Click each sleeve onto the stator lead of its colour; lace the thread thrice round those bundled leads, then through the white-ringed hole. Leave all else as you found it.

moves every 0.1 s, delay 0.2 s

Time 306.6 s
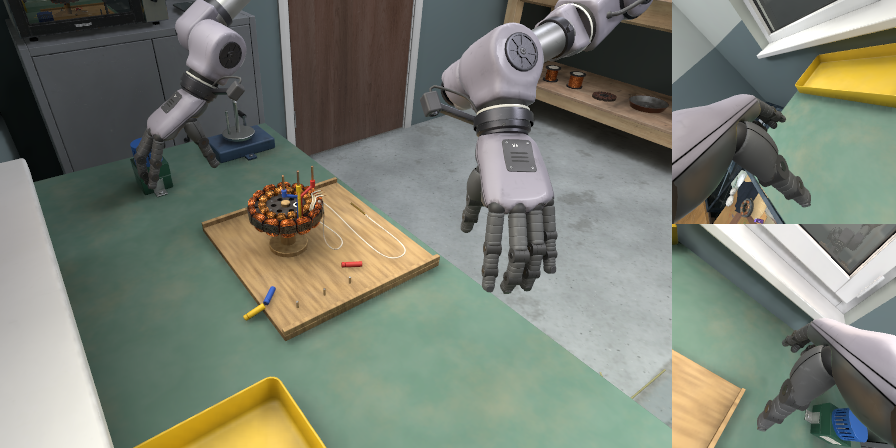C535 R431604438500600500417500444096t515488623i526605624m505606625r484606622l460602603e485505507 L544589362494600494493506600096t515512623i526395624m505394625r484394622l460398603e604530446

hold
Lm500502500
Lm500519499r501511501l500502501
Lm500544485r504542494l505524507
Lm500555462r505563467l511553495
Li500501500m500542456r504551447l512561467
Lm500519468r501523457l507539453
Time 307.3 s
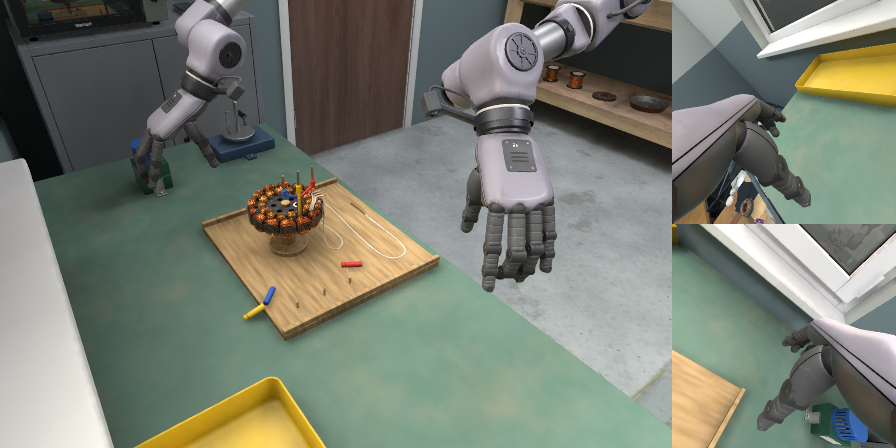C535 R431604438500600500417500444096t515488623i526605624m505606625r484606622l460602603e485505507 L544589362494600494493506600081t515512623i526395624m505438610r488436614l466424610e604530446

Lr500504478l502511465
Li500499500m500501494r500501493l499498485
Li500501501m500500495r500500495l500499494
L499491495t500497501i499508501
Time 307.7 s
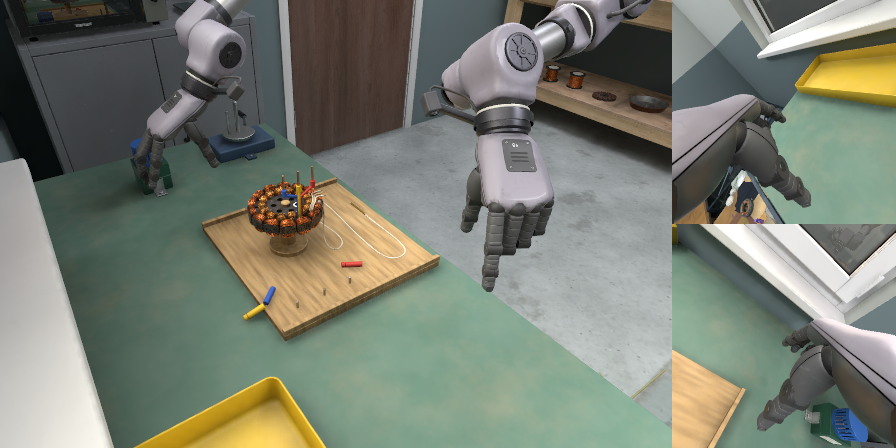C535 R431604438500600500417500444096t515488623i526605624m505606625r484606622l460602603e485505507 L544589362494600494493506600071t515512623i526396625m505457578r489460571l473463564e604530446

L497476487499499500500t500493501i499512501
L495461478t500490501i499512500r500500499
L495454473500499500500t500489501i499511496
L495449471t500490498i499510491
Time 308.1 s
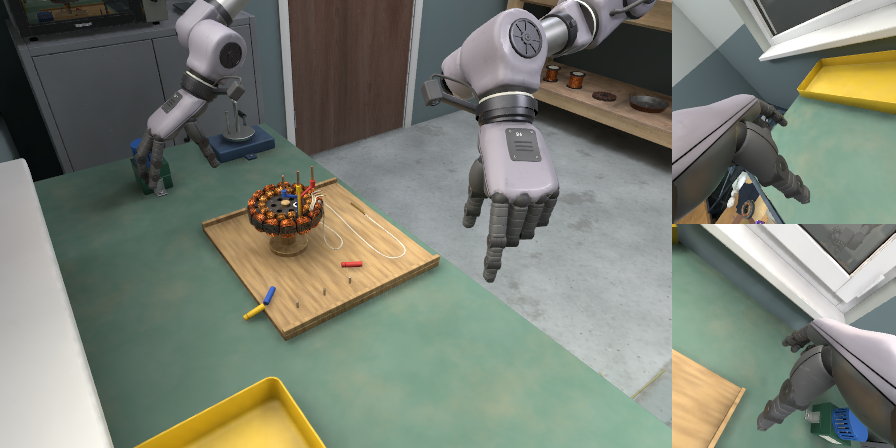C535 R431604438500600500417500444096t515488623i526605624m505606625r484606622l460602603e485505507 L544582359494600493492507599062t515507624i525405626m505457574r489460567l473462560e604529444

L495449471t500489493i499510487
L495455475t500489489i499509488
L495462479501501500500t500490486i499509493
L497475486t500490490i499510497
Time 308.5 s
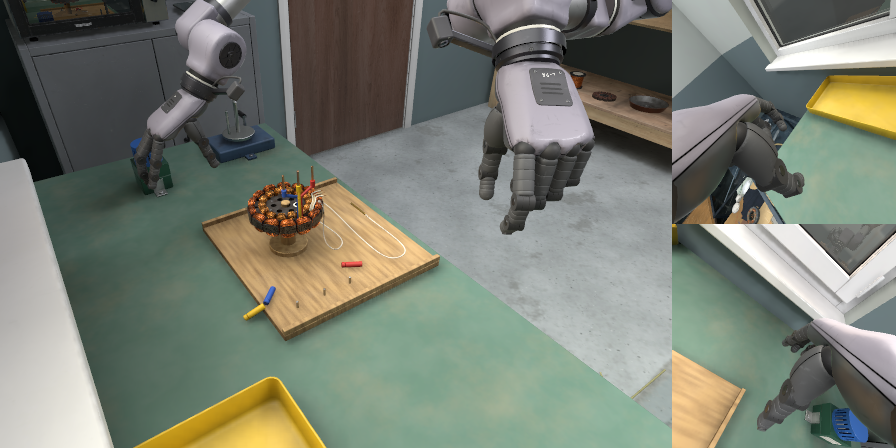C535 R431604438500600500417500444096t515488623i526605624m505606625r484606622l460602603e485505506 L542562348494600493491507599040t515493621i524420615m505457574r489460566l473462560e603527432

L499489494500501499500t500490494i499510499
L500498499t500489498i499506499
Lt500494500i499505500
Li500503500
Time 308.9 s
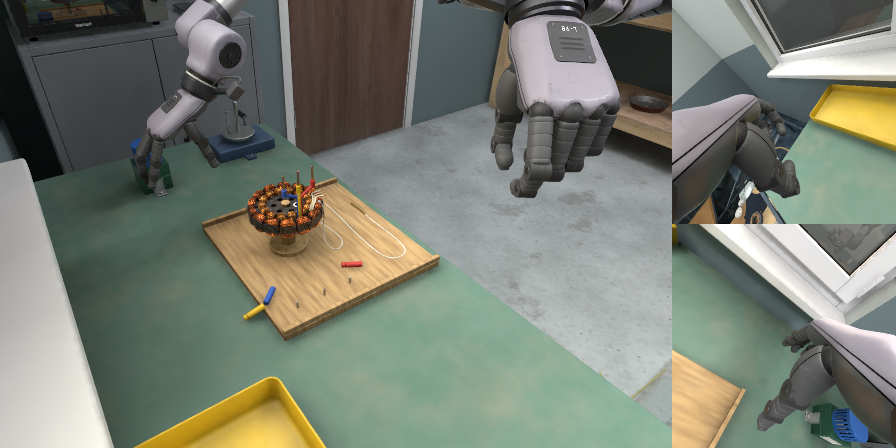C535 R431604438500600500417500444096t515488623i526605624m505606625r484606622l460602603e485505507 L541554343495600494493506600019t515479608i523433610m505457574r489460566l473462560e602524424

hold
R498500503500502499500 Lt500499500
R492500511500508497500 Lt500497499
R485500520499515496500 Lt500496499
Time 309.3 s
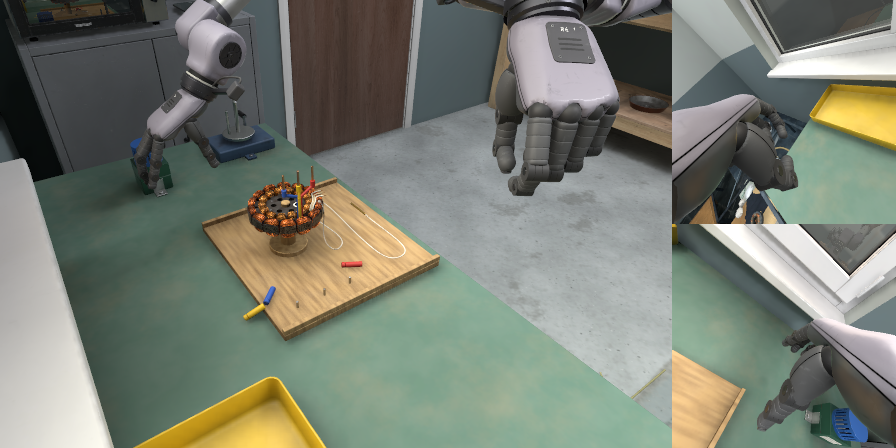C535 R431604438500600500417500444096t515488623i526605624m505606625r484606622l460602603e485505506 L541554343495600494493506600015t515476609i522436610m505457574r489460566l473462560e602524424

R485499520499515497500 Lt500498499i500503499
R491499513500509498500 Lt500501500i500501500
Lt500501500
Lt500499501i500498501
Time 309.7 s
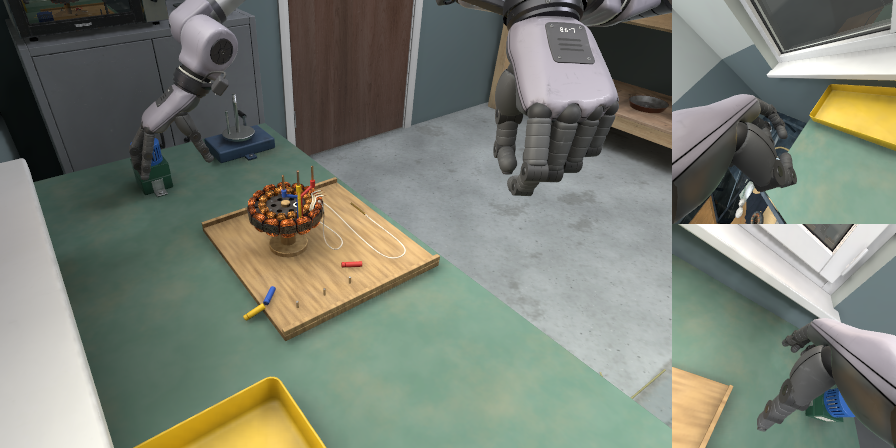C535 R426604445505600499409504460096t515488623i526605624m505606625r484606622l460602603e486508510 L541554343495600494493506600011t515472608i522437609m505457574r489460566l473462560e602524424

Li500499500
R500500501500501500500 Lt500498500
R490498515499511498500
R479496534499525496500
R472492547499533496500
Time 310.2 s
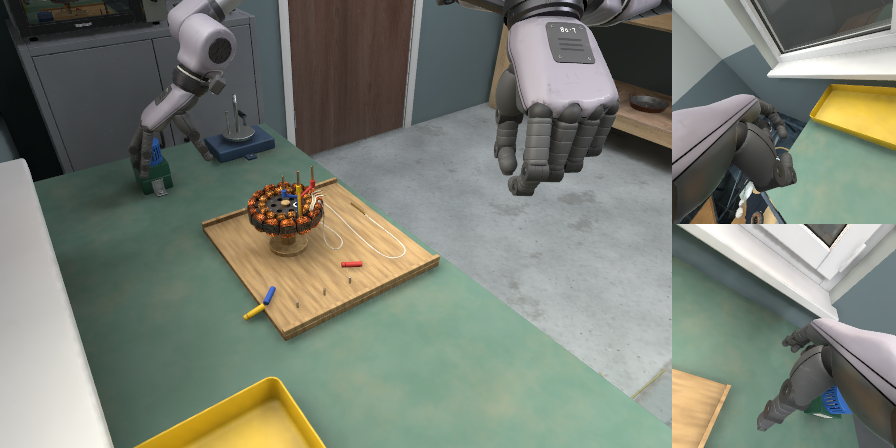C535 R426604445505600499408504460096t515488623i526605624m505606625r484606622l460602603e486508511 L541554343495600494493506600011t516472609i522436610m505457574r489460566l473462560e602524424

R473489549498535498500
R476486549498535500500
R477483550498536502500
R479480551498536504500
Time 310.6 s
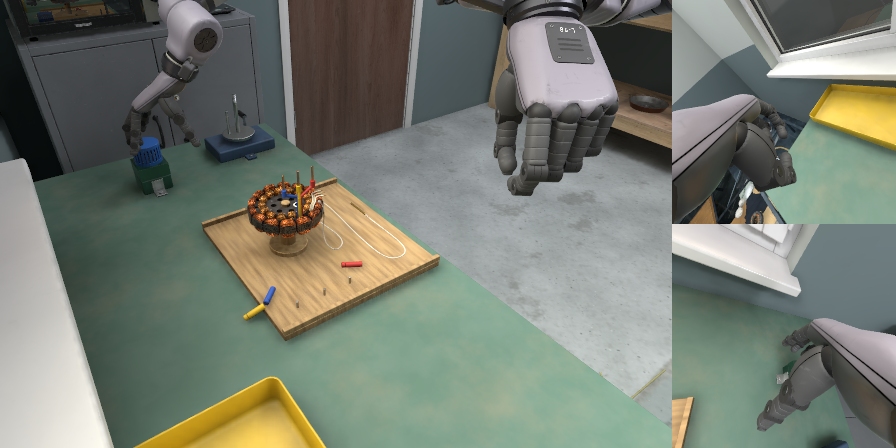C535 R415600463508599492401509506096t515488623i526605624m505606625r484606622l460602603e488514521 L541554343495600494493506600010t515471608i522436609m505457574r489460566l473462560e602524424

R483478550497535505500
R486476550497535507500
R488474549497534509500
R491471548497534511500
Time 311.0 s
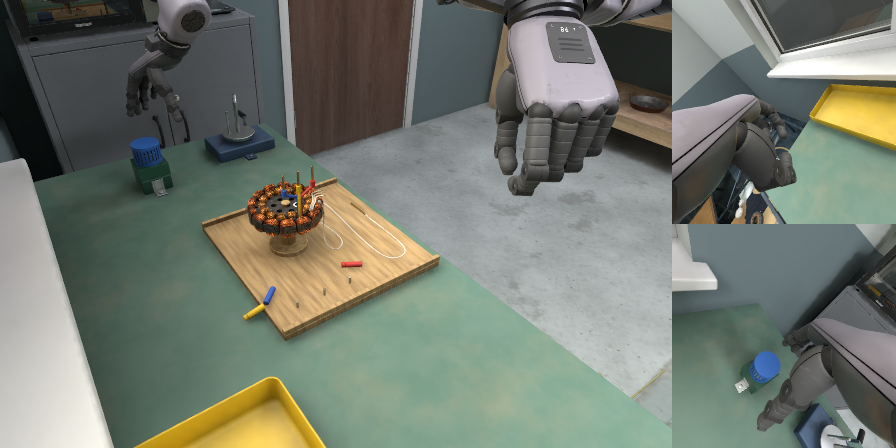C535 R408593481499599487413506549096t515488623i526605624m505606625r484606622l460602603e489517528 L541554343495600494493506600010t515471608i522436609m505457574r489460566l473462560e602524424

R495470547497533511500
R499469546497533513500
R501467545497533514500
R505466543497532515500
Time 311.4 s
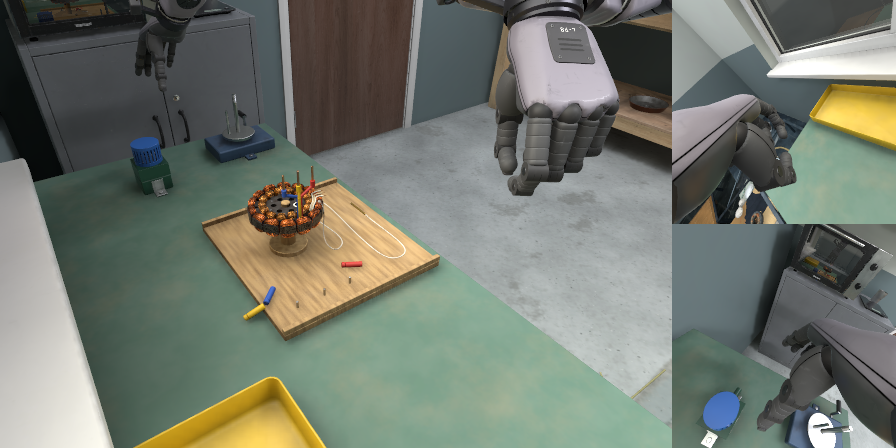C535 R403579504475596487450499587096t515488623i526605624m505606625r484606622l460602603e492521540 L541554343495600494493506600010t515471608i522436609m505457574r489460566l473462560e602524424

R507465541496531516500
R509468537497527516500
R509473530498523514500
R507484517499514508500
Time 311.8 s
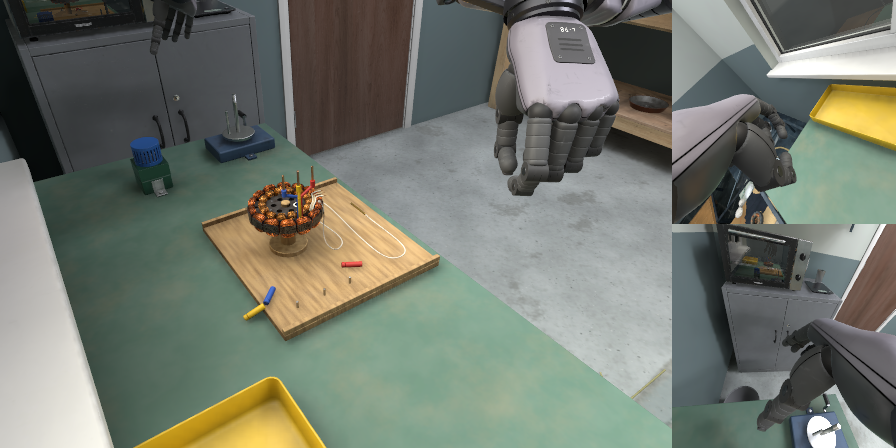C535 R404567519454589497488498599096t515488623i526605624m505606625r484606622l460602603e494522546 L541554343495600494493506600010t515471608i522436609m505457574r489460566l473462560e602524424

hold
R500499502500501501500
hold
hold
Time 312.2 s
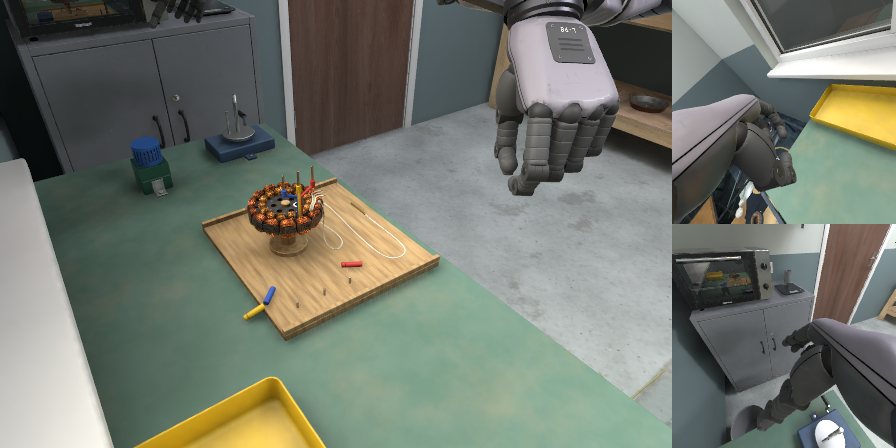C535 R406559528443582506510500600096t515488623i526605624m505606625r484606622l460602603e495523551 L541554343495600494493506600010t515471608i522436609m505457574r489460566l473462560e602524424

hold
B504497500
B511490500
B521480500
B530471500
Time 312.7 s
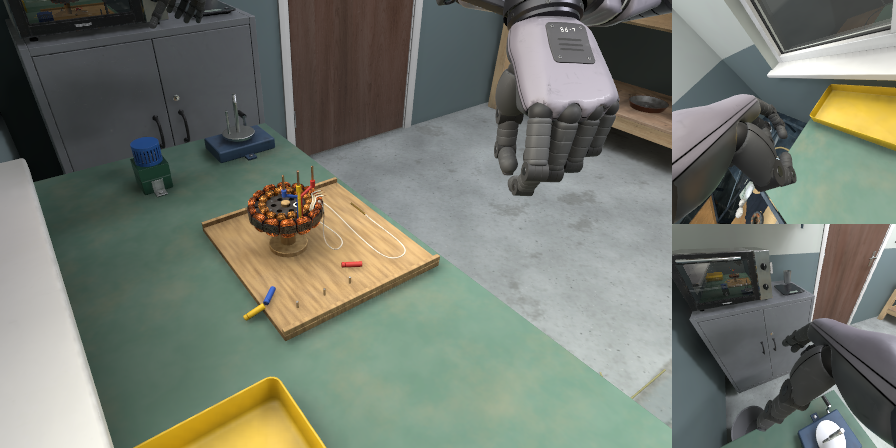C535 R405559528443582506510500600096t515488623i526605624m505606625r484606622l460602603e493523551 L540554343495600494493506600010t515471608i522436609m505457574r489460566l473462560e600524424

R498499500 B538464500
B545459500
B549455500
B550454500
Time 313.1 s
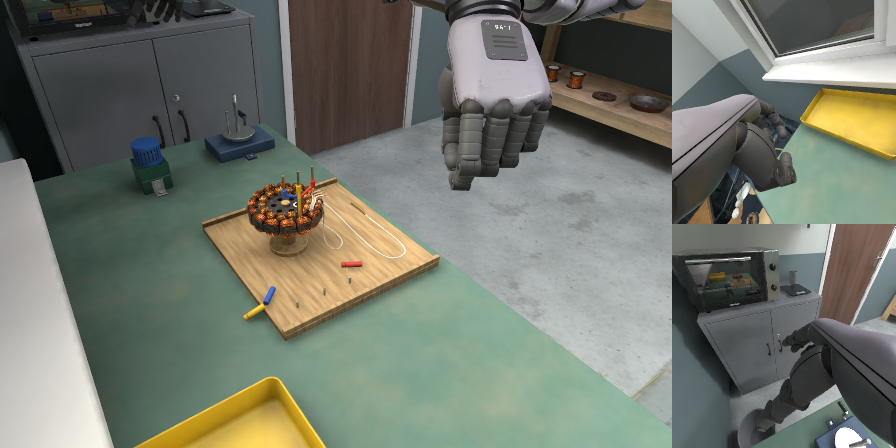C535 R388559531443582506510500600096t515488623i526605624m505606625r484606622l460602603e473523554 L522554346495600494493506600010t515471608i522436609m505457574r489460566l473462560e580524427

B549455500
B545458500
B541462500
B534468500
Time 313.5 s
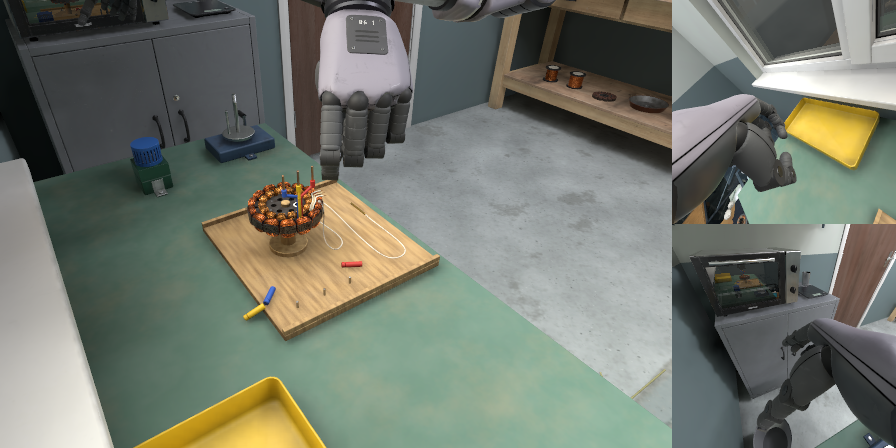C535 R360559535443582506510500600096t515488623i526605624m505606625r484606622l460602603e446523558 L494554350495600494493506600010t515471608i522436609m505457574r489460566l473462560e553524431

B526477500
B517485500
B507493500
hold
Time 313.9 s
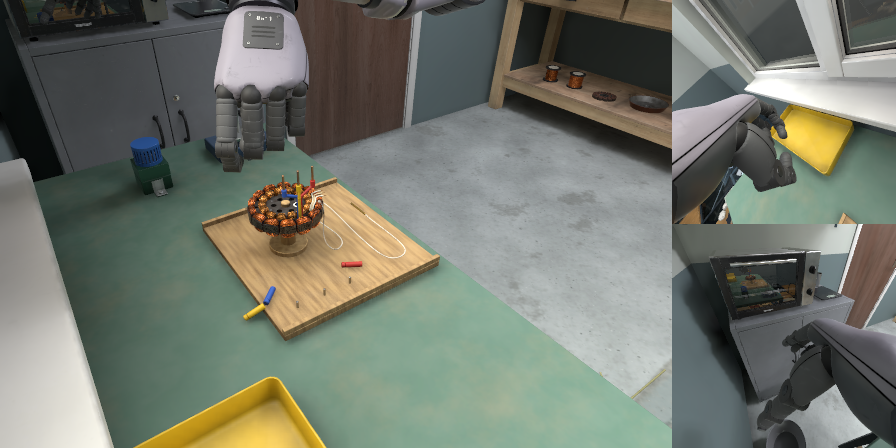C535 R343559537443582506510500600096t515488623i526605624m505606625r484606622l460602603e433523560 L478554352495600494493506600010t515471608i522436609m505457574r489460566l473462560e539524434

hold
hold
hold
hold
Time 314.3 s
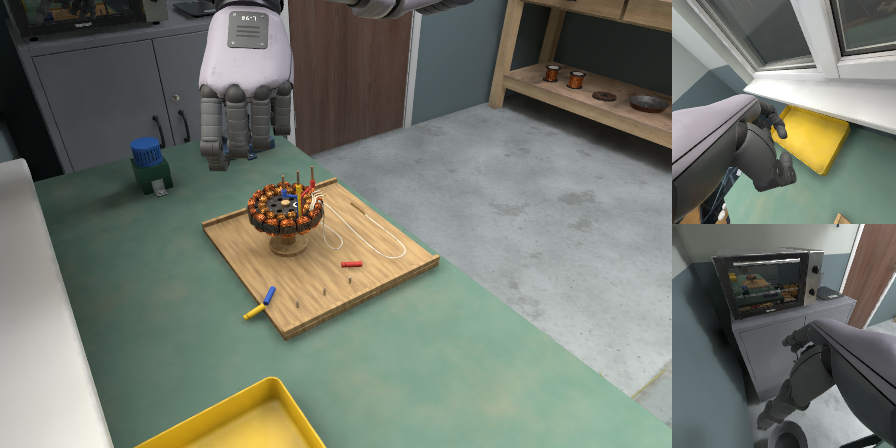C535 R341559538443582506510500600096t515488623i526605624m505606625r484606622l460602603e430523561 L476554353495600494493506600010t515471608i522436609m505457574r489460566l473462560e537524434

hold
R500501500 L500501500
R500506500e500506500 L500506500e500506500
R500512500e500512500 L500512500e500512500
R500518500e500519500 L500519500e500519500
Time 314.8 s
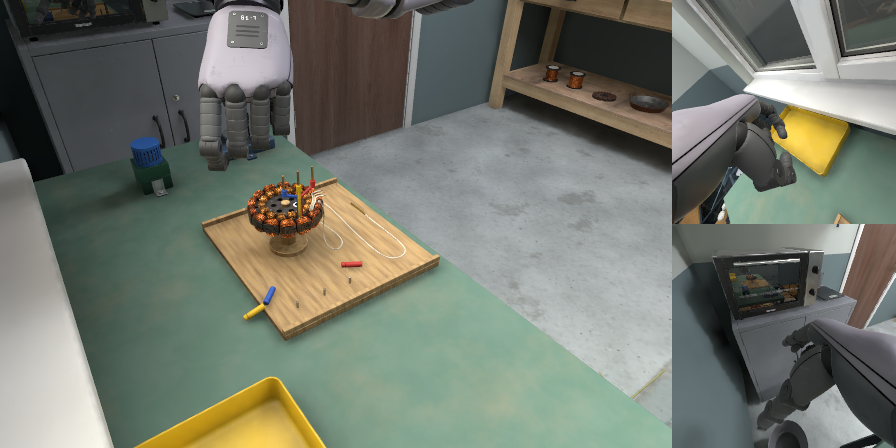C535 R341559538443582506510500600096t515488623i526605624m505606625r484606622l460602603e430524560 L476554353495600494493506600010t515471608i522436609m505457574r489460566l473462560e537525434

R500523500e500521500 L500523500e500521501
R500526500e501522499 L500526500e500522502
R500524500e501521500 L500524500e500521501
R500522500e500522500 L500522500e500522500
